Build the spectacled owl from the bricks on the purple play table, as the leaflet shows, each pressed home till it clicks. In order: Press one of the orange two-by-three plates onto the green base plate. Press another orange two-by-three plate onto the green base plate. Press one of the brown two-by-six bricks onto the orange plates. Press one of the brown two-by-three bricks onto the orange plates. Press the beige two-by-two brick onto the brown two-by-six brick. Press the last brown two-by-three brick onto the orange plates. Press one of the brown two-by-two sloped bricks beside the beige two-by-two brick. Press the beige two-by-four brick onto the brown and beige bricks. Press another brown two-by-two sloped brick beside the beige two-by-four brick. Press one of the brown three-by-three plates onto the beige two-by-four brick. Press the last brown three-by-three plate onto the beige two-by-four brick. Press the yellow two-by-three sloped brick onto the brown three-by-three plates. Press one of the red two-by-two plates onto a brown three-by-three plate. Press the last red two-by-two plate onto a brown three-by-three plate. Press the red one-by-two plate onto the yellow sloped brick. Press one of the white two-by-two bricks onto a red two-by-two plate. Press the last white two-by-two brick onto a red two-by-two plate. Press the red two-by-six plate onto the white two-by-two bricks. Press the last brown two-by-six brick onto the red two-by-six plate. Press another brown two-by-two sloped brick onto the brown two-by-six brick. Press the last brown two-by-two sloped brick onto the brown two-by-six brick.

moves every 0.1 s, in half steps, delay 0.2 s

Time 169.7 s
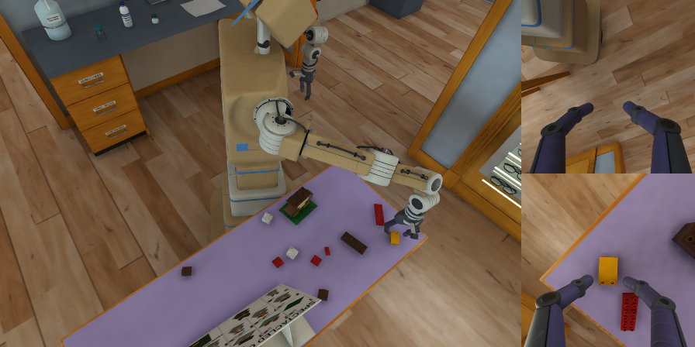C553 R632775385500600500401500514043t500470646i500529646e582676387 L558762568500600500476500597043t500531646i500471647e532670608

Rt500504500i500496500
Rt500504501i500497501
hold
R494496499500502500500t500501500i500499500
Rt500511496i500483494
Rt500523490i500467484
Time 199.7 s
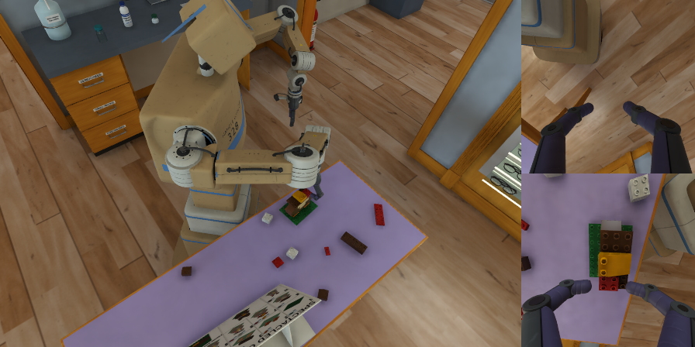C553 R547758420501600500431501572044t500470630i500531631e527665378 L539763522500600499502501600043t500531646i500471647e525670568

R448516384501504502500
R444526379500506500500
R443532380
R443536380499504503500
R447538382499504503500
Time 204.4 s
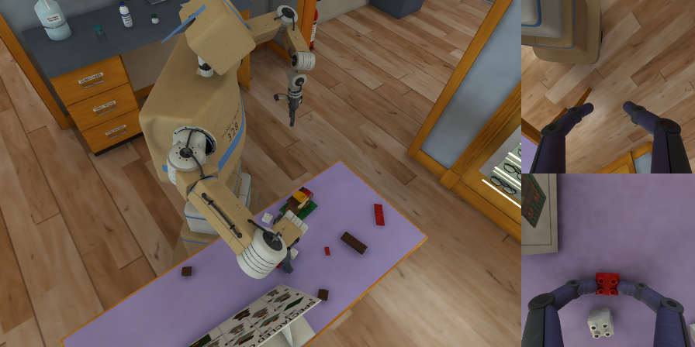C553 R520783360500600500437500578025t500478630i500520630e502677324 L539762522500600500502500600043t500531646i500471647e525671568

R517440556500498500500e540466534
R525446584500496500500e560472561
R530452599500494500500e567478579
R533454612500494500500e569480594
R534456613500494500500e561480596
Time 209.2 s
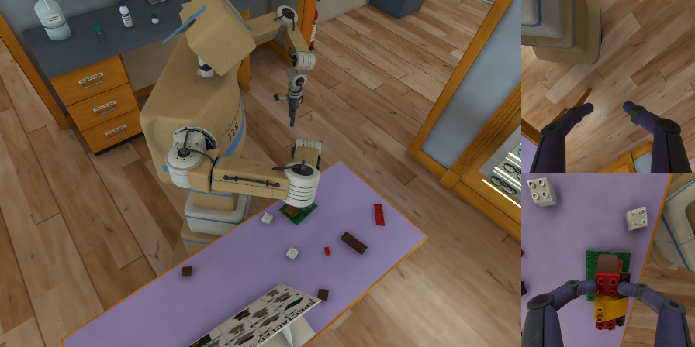C553 R537765411500600500431500572027t500477629i500520628e526668366 L539763522500600500502500600043t500531646i500471647e525671568

R497496499t500494500i500507501
Ri500506502
Rt500498501
Ri500503501
Ri500503501
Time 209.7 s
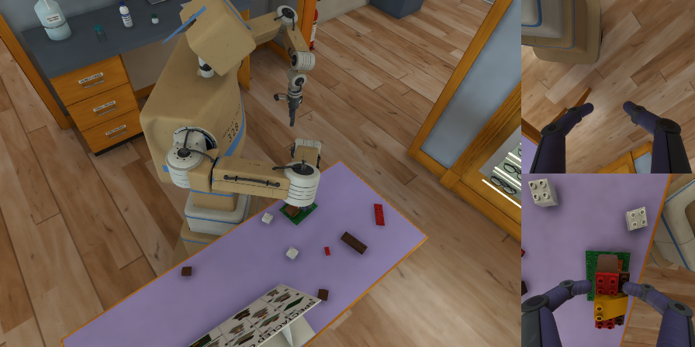C553 R537764411500600500431500572040t500470629i500527630e526668366 L539762522500600500502500600043t500531646i500471647e525671568

Ri500504501
hold
Ri500503502
R499486498i500503502
R496476500
R479478516i500501500
R466492529i500499499
R469504527i500498499
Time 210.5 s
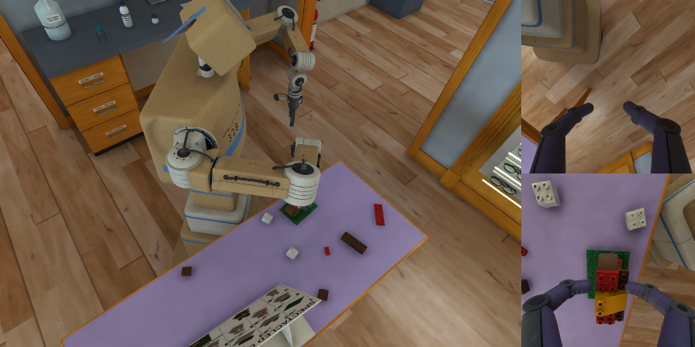C553 R537762411500600500431500572044t500470630i500531631e526666366 L539762522500600500502500600043t500531646i500471647e525671568

R484512512
R494520502
R497526499
R496528500
R494528502t500498504
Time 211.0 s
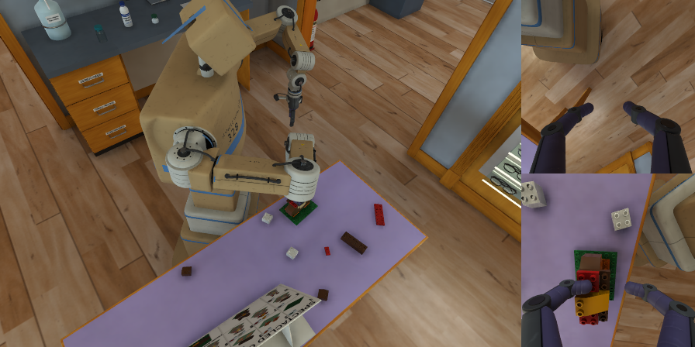C553 R532763416501600500431501572042t500471628i500530631e526668370 L539762522500600500502500600043t500531646i500471647e525671568

R494526502t500497507
Rt500496509
Rt500495511
Rt500495512
R492518503t500493512i500502500
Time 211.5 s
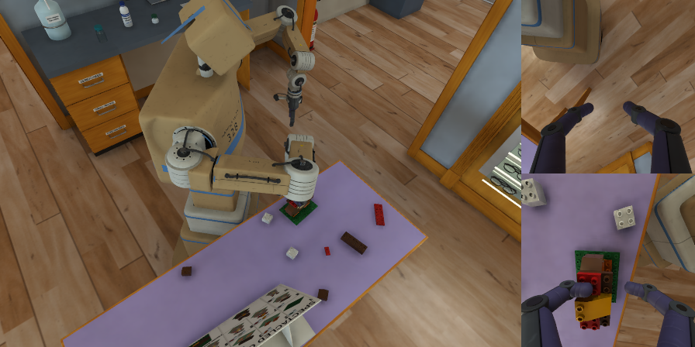C553 R533765416502600498431503572040t500473623i500529631e526670371 L539763522500600500502500600043t500531646i500471647e525671568

R492502503t500491512
R492484503t500490513e500486496
R493478500t500489512
R496480498502500503500
R498484497t500496502
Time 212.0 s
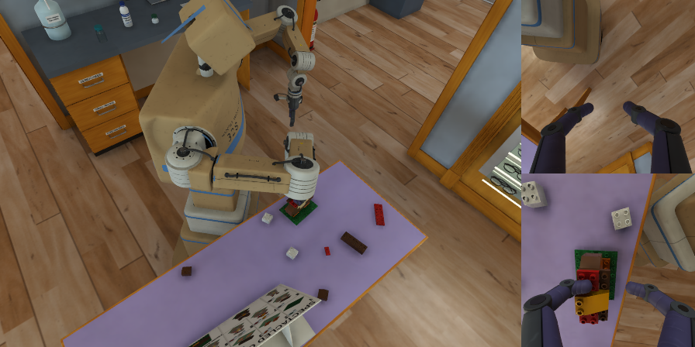C553 R532762416502600499431502572047t500468633i500531631e527668371 L539762522500600499502501600043t500531646i500471647e525671568

R501486494501498502500t500502497
R506482484500492500500t500506494
R517480468500484500500t500506494
R539492442500468500500
R558508416500456500500t500504498i500495500
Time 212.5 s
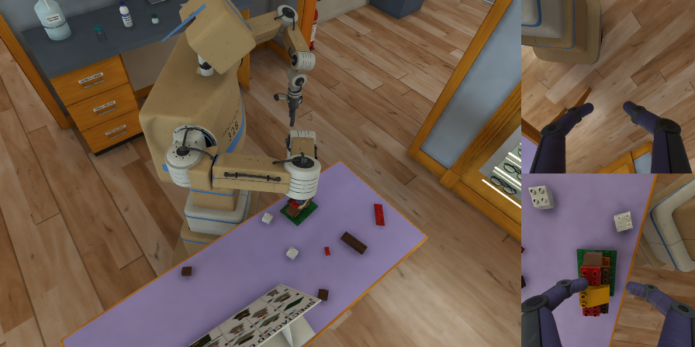C553 R533759414500600499428501570049t500466633i500531631e526664369 L539762522500600500502500600043t500531646i500471647e525670568

R568520402500448500500t500509499
R570526398500444500500t500509499i500495500
R572532400502442499500i500495500
R569536404501442497500i500495500
R570538406501444497500t500497500i500499500
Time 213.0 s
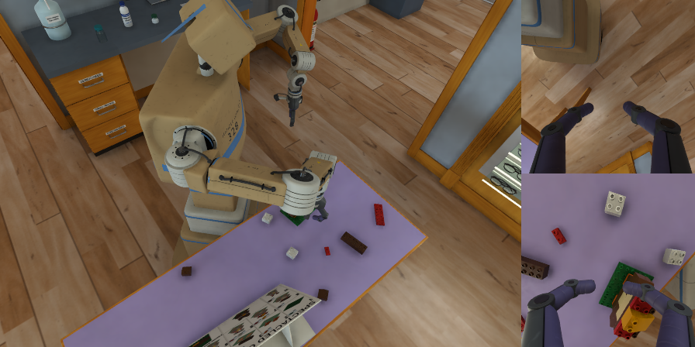C553 R549763393499600500406499535034t500476630i500527631e524662357 L539762522500600500502500600043t500531646i500471647e525670568

R565540412499448498500t500502498i500493497e503542508
R548536434499460498500t500501500i500498500e500550512
R529534456499474498500t500504498i500492497e501544516
R512520481500486496500t500499501i500501501e501530509
R501510494t500500501e499520503
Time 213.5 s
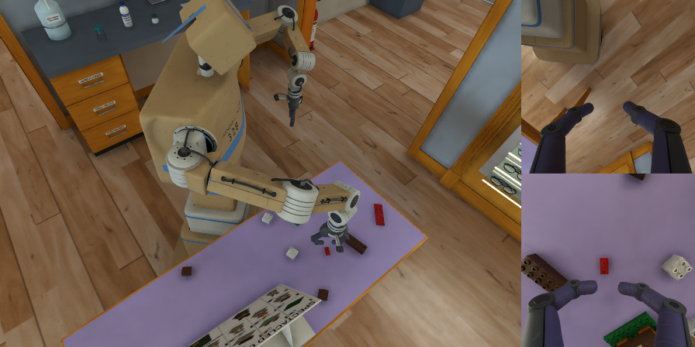C553 R565773372499600500400499493026t500478629i500521629e523670355 L539762522500600500502500600043t500531646i500471647e525671568

R499502498499500498500i500503502
hold
hold
hold
hold
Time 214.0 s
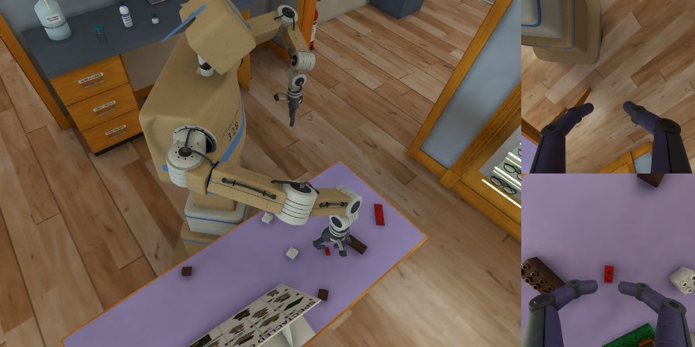C553 R567775370500600500401500489026t500478630i500521630e523674356 L539762522500600500502500600043t500531646i500471647e525670568

R494500499
R494504499
R496516500
R497528499
R497534499
R496532500
R496522500
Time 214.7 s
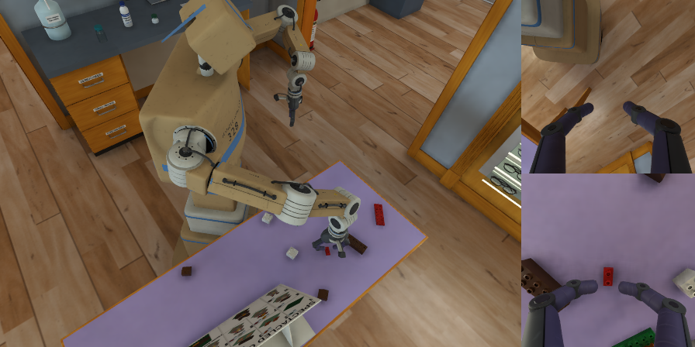C553 R566779370500600500401500489026t500478630i500521631e523677357 L539762522500600500502500600043t500531646i500471647e525670568

R497510499t500506500i500495500
hold
Ri500495500
Rt500503500i500495500
Ri500495500
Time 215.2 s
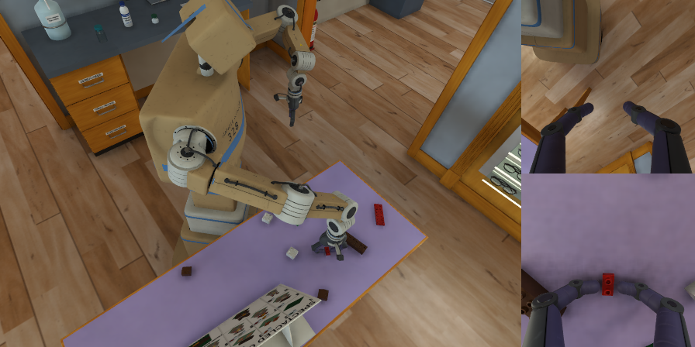C553 R566784371500600500401500489019t500482630i500518631e523681360 L539762522500600500502500600043t500531646i500471647e525670568

Rt500502500i500495500
Rt500503500i500498500
Rt500505497i500491495
Rt500502498i500495497
Rt500502498i500494497
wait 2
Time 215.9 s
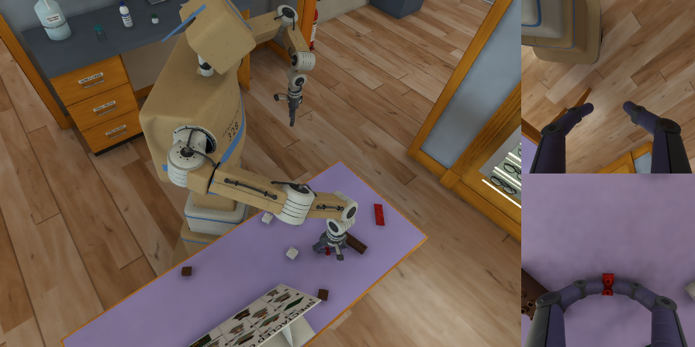C553 R566784370500600500401500489010t500486630i500512630e523681360 L539762522500600500502500600043t500531646i500471647e525670568

Rt500503499i500495498
hold
R497496499
R497488499
R495468503500502500500
R491448508500506500500t500504498i500494497
R480436532500520500500
R467434556500534500500t500505497i500492496
R457436582501550502500
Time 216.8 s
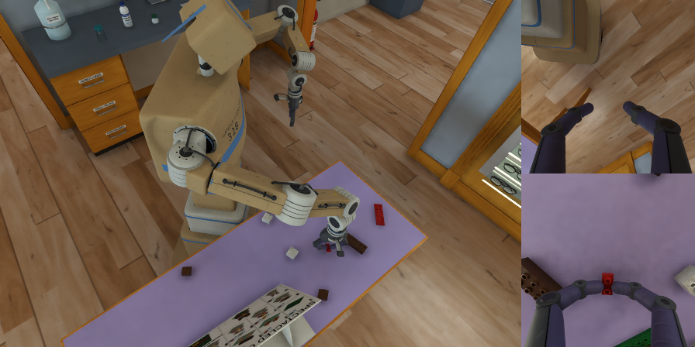C553 R566777372501600499400500493010t500486630i500512630e523676357 L539762522500600500502500600043t500531646i500471647e525670568

R448440597501560502500t500506496i500490495
R445446604501562502500e513482532
R444446609501564502500t500507496i500489494e517472549
R443452607501564502500e518464562
R446460601501558502500t500508495i500487493e515462569
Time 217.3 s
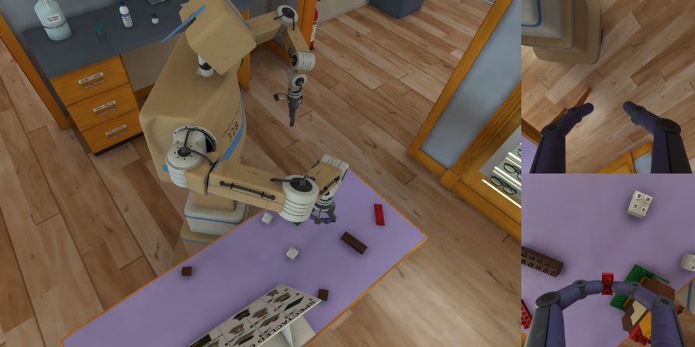C553 R554762395501600500408501539010t500486630i500512630e524669356 L539763522500600500502500600043t500531646i500471647e525670568

R457480575501544502500e510478557
R470496550501530502500t500509495i500486492
R483504522501516502500t500510494i500485491
R493504507
Rt500511493i500483490
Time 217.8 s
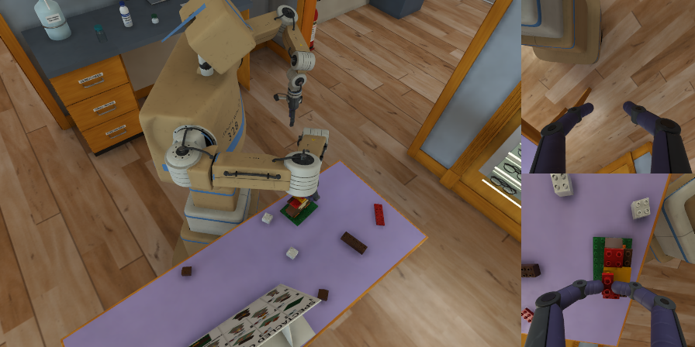C553 R544756415501600499430501572010t500486630i500512631e526663370 L539763522500600500502500600043t500531646i500471647e525670568

hold
Rt500512493i500482489
Rt500513492i500481488
hold
Ri500480486
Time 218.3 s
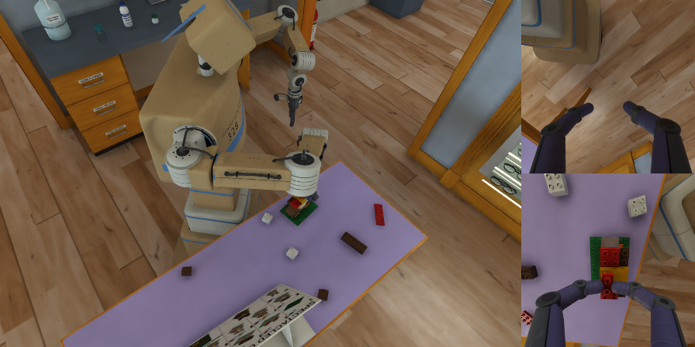C553 R544757415500600500431500572009t500486630i500512631e527663371 L539762522500600500502500600043t500531646i500471647e525670568

Rt500514491i500479486
hold
Rt500515490i500478484
hold
Rt500516489i500476483
hold
Ri500475482
Rt500517488i500475481
hold
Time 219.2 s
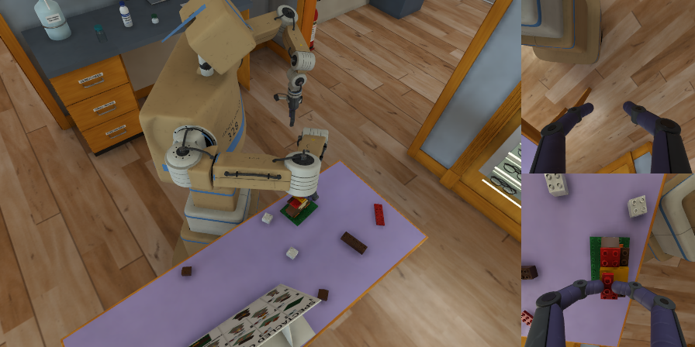C553 R544757415500600500431500572009t500486630i500512631e527663371 L539763522500600500502500600043t500531646i500471647e525670568

Rt500518487i500473480
hold
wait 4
R501498497500498500500
R504500495500496500500
R504500495500496500500
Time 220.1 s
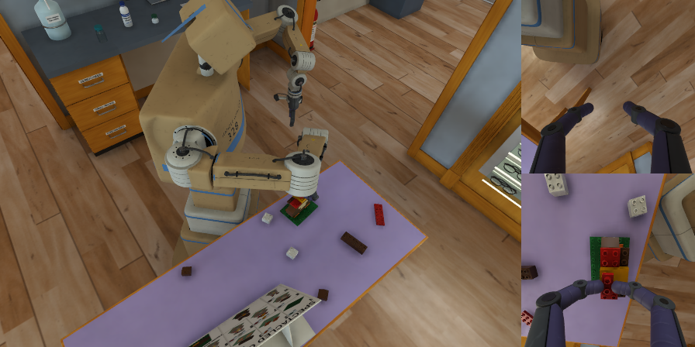C553 R544757415500600500431500572009t500486631i500512631e527663371 L539763522500600500502500600043t500531646i500471647e525670568

R500502496
R498504497502498499500
R498506497
R499506498
R497506499
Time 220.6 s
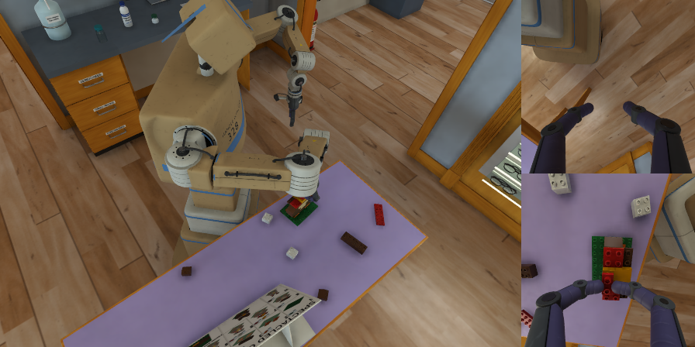C553 R545758415500600500429500570009t500486631i500512631e527664370 L539763522500600500502500600043t500531646i500471647e525670568

R497508499
R497510499
hold
hold
R497502499t500510494i500485491
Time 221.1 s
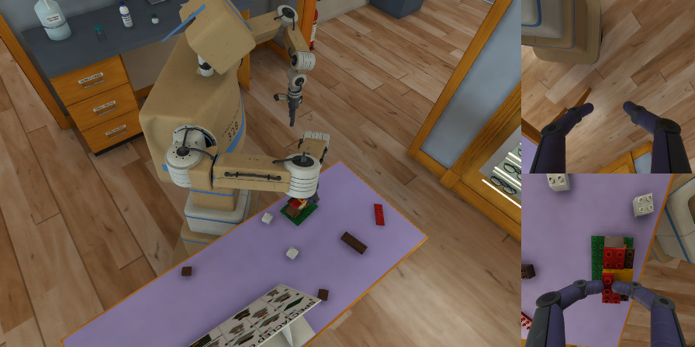C553 R545760414500600500429500570009t500486630i500512631e527665370 L539762522500600500502500600043t500531646i500471647e525670568

R497500499t500501500i500499500
R497498499t500498500i500502500
R497496499t500499500i500501500
Rt500497500i500503500
Rt500492500i500509500
Rt500493500
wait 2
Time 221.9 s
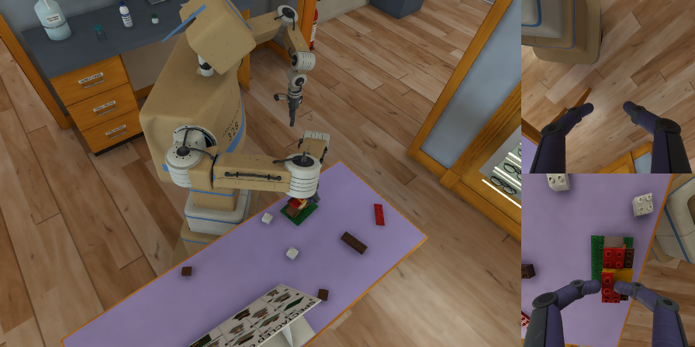C553 R545759415500600500429500570020t500481630i500517631e527665370 L539763522500600500502500600043t500531646i500471647e525670568

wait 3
R496494498
R496488498
R499472498
R499460498e501464502
R497466499e499462506
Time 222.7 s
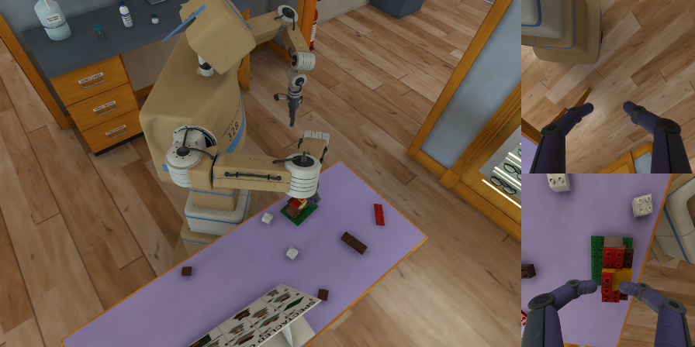C553 R544759414500600500429500570028t500478630i500522631e526665370 L539763522500600500502500600043t500531646i500471647e525670568

R496480498e499474506
R497490499e499490506
hold
hold
hold
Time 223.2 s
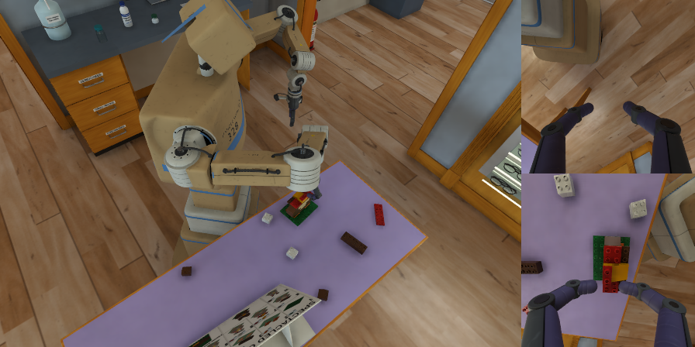C553 R545752415500600500429500570028t500478630i500522631e526658370 L539762522500600500502500600043t500531646i500471647e525671568

hold
Rt500494506i500506506
Rt500481514i500522514
Rt500460516i500540516
Rt500457510i500545510
Rt500469502i500532502
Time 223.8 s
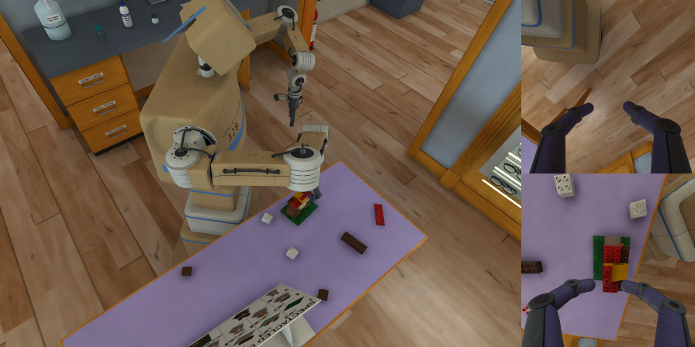C553 R545752415500600500429500570041t500471637i500528637e526658370 L539762522500600500502500600043t500531646i500471647e525671568

Rt500484498i500516498
hold
hold
R498494497t500505500i500494500
R495492496t500515500i500488500
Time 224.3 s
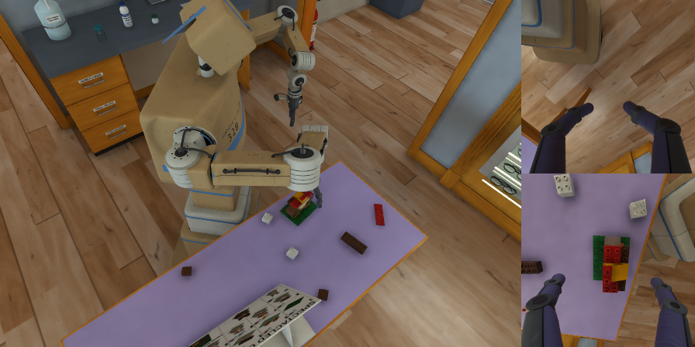C553 R545752415500600500429500570126t500426646i500573647e526658370 L539763522500600500502500600043t500531646i500471647e525671568

R479486490500498500500t500513500i500488500
R460484482500494500500t500510500i500489500
R435492472500490500500t500505500i500489500
R414508465500486500500t500504500i500489500
R401530463500482500500t500505500i500489500
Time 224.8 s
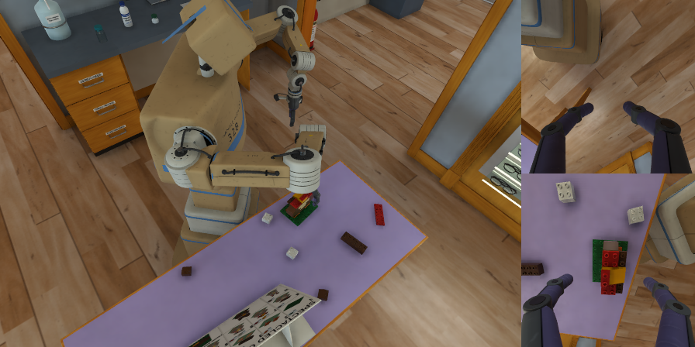C553 R541750413500600500428500569104t500440646i500560647e526656367 L539763522500600500502500600043t500531646i500471647e525671568

R406550467498480501500t500506500i500489500
R414566476499478503500t500508500i500489500
R427570482499476503500t500508500i500488500
R446564487500482500500t500508500i500488500
R464550492500488500500t500508500i500489500
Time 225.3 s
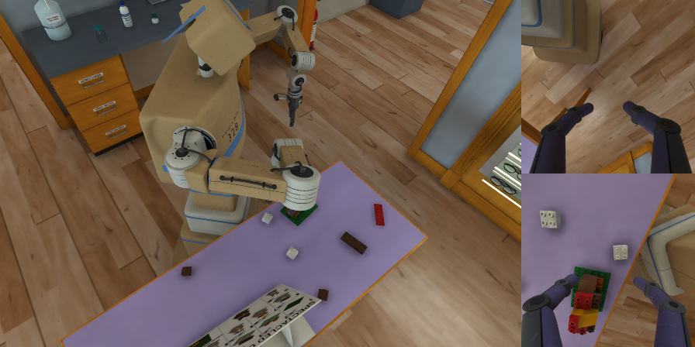C553 R519760405501600500418501557079t500449646i500544647e525664360 L539762522500600500502500600043t500531646i500471647e525671568

R482530497500494500500t500508500i500495500
R493510497t500508500i500496500
R499500498t500511500
R499498498t500507499i500487497
Rt500504500i500499500
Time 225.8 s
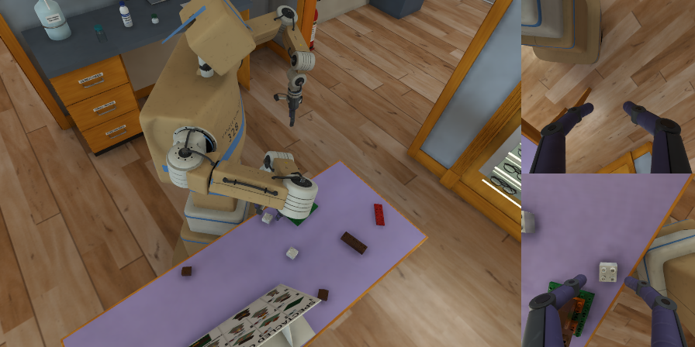C553 R511771403500600500412500548054t500461646i500532647e524674360 L539762522500600500502500600043t500531646i500471647e525671568

Rt500508498i500490497
Rt500502500i500505501
R497502499
R497510499
R497526499
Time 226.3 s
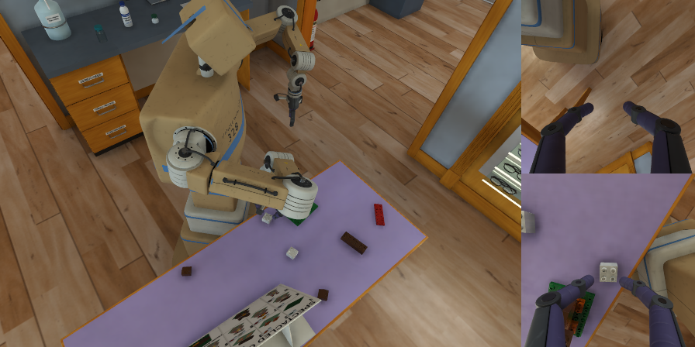C553 R511771403500600500412500548035t500472645i500524645e524674360 L539763522500600500502500600043t500531646i500471647e525671568

R499538498t500501500i500500501e495526503
R499532498t500507499i500489498
R499518498t500504500i500495500
Rt500504500i500495500
Rt500503501i500497501
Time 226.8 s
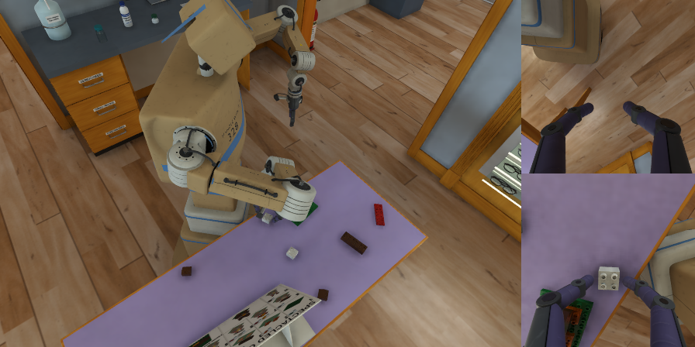C553 R511778403500600499412500548039t500472646i500528647e524678361 L539762522500600500502500600043t500531646i500471647e525670568

Rt500504500i500496500
Rt500504500i500495500
Rt500506498i500489497
Rt500518493i500473488
Rt500528487i500460477
Rt500530485i500458475
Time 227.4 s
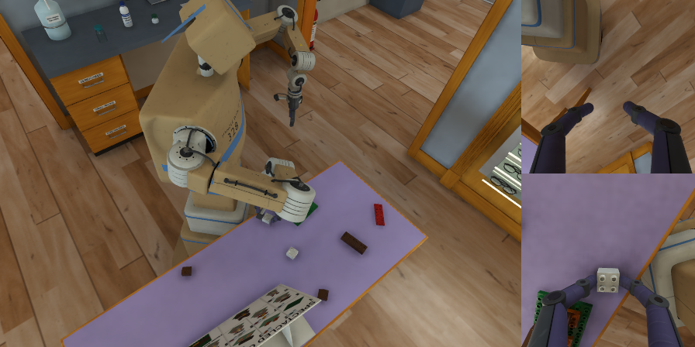C553 R511779403500600500412500548028t500477646i500522647e523679361 L539762522500600500502500600043t500531646i500471647e525670568

Rt500530485i500458475
hold
hold
R497494499
R497488499
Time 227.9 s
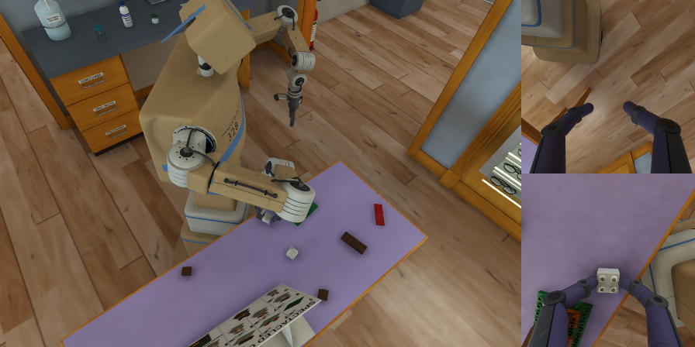C553 R511779403500600500412500548025t500479645i500520646e523679361 L539762522500600500502500600043t500531646i500471647e525670568

R501468502
R508446505500502500500
R527424516500508500500
R548412527500512500500
R570412536500516500500
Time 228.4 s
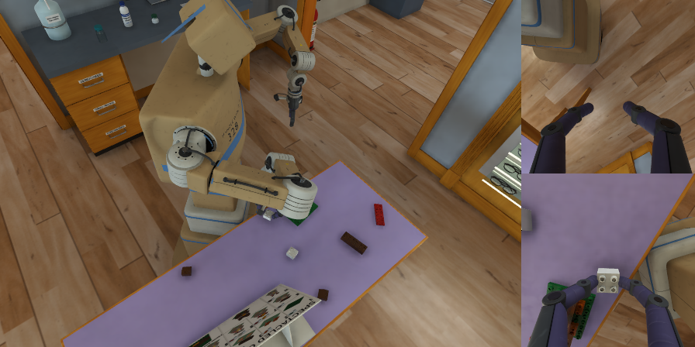C553 R513771404500600500413500549025t500479645i500520646e524675361 L539763522500600500502500600043t500531646i500471647e525670568

R586418542500520500500
R597434548500522500500e507448541
R602452549500522500500e504464559
R598478547500520500500
R588500539502516499500
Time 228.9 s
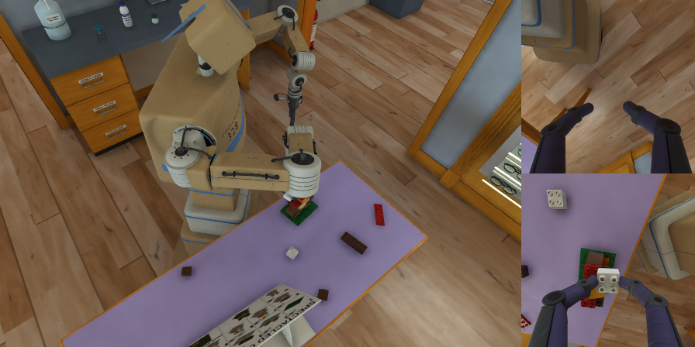C553 R533752415500600500422500563024t500479645i500520646e526659367 L539762522500600500502500600043t500531646i500471647e525670568

R557520523502510499500
R529530508
R507524500
R499512498
hold
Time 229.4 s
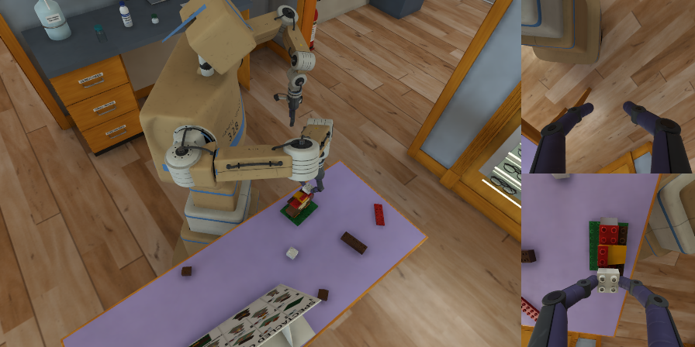C553 R549754422499600500429499570024t500479645i500520646e527660380 L539763522500600500502500600043t500531646i500471647e525670568

hold
hold
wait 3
R497500495499502498500
R496500493
R494502494
